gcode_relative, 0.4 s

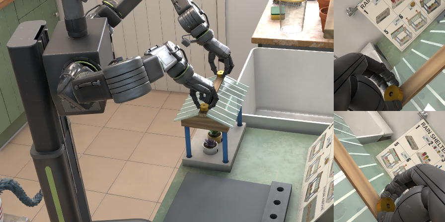R 425 -148 234, 0 0 -100, 100 -2 0, 17, tips 11 25 104, 20 53 105, 6 57 105, -8 36 47, -18 35 43. L 491 50 234, 0 0 -100, -92 40 0, 17, tips 12 -25 104, 22 -54 105, 5 -56 105, -9 -36 47, -18 -35 43. Base. Camera 385 -1449 1043, -5 84 -53, 100 0 -8

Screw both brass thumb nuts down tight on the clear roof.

T1 G91 G1 X0.0 Y0.0 Z0.0 A0.0 B0.0 C0.0 S18.1
T1 M100 (thumb) -7.2 -25.6 10.2
T1 M100 (index) 1.6 10.0 3.3
T1 M100 (middle) 1.4 16.0 6.3
T2 G91 G1 X0.0 Y0.0 Z0.0 A0.0 B0.0 C0.0 S18.1
T2 M100 (thumb) 7.1 24.6 9.8
T2 M100 (index) 2.4 -12.5 3.6
T2 M100 (middle) 0.3 -14.3 5.5
